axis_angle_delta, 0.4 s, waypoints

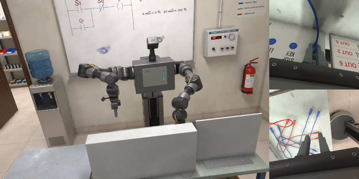R 398 -360 213, 0 0 -100, -100 0 0, 24. L 740 65 104, 49 0 -87, 1 100 0, 10. Base. Camera 1724 -261 960, -92 4 -39, 8 99 -9

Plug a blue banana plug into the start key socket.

right position: 0.2 0.0 -0.1; rotation: 0.08 1.00 0.04 0.1
left position: 1.3 0.0 0.1; rotation: -0.19 -0.98 0.04 1.2; gripper: 0.0
base: 0.0 0.0 0.0
